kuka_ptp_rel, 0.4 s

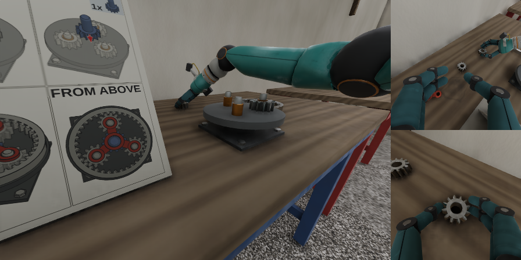R joints 80 33 -33 56 73 -52 52, 760 -77 25, 52 56 -64, 80 -58 14, 47, tips 0 -33 146, 12 31 146, -12 32 147. L joints 108 87 -71 117 -103 52 -49, 595 196 230, 69 -32 -65, -42 -91 -1, 29, tips 0 24 145, 12 -23 146, -12 -23 147. Torso joints 422. Base. Camera 192 -18 140, 90 -18 -39, -20 -98 0

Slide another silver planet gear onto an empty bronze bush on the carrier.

R: PTP_REL {A1 -0.06, A2 -0.05, A3 -0.05, A4 0.08, A5 -0.09, A6 0.07, A7 0.12}
R: GRIP(27.5)
R: SET_thumb({thumb_x 0.0, thumb_y 10.1, thumb_z -2.9})
R: SET_index({index_x 0.0, index_y -5.7, index_z -2.0})
R: SET_middle({middle_x 0.0, middle_y -6.0, middle_z -1.9})
L: GRIP(29.1)
